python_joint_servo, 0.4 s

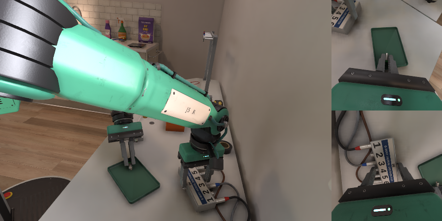R joints -40 111 13 92 107 -61 -65, 510 -604 30, 0 0 -100, -95 30 0, 66. L joints 67 -21 -90 70 79 -45 163, 382 -435 22, -17 -71 -69, -97 24 0, 10. Torso joints 554. Camera 199 -855 443, 53 72 -46, 82 -56 7
right.servo_j([-0.700, 1.940, 0.218, 1.600, 1.875, -1.066, -1.141])
right.gripper.move(0.066)
left.servo_j([1.173, -0.374, -1.576, 1.226, 1.384, -0.784, 2.843])
left.gripper.move(0.010)
torso.move(0.554)

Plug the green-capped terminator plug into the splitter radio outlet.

right.servo_j([-0.640, 1.935, 0.204, 1.618, 1.867, -1.106, -1.126])
left.servo_j([1.205, -0.363, -1.557, 1.263, 1.388, -0.804, 2.874])
left.gripper.move(0.000)
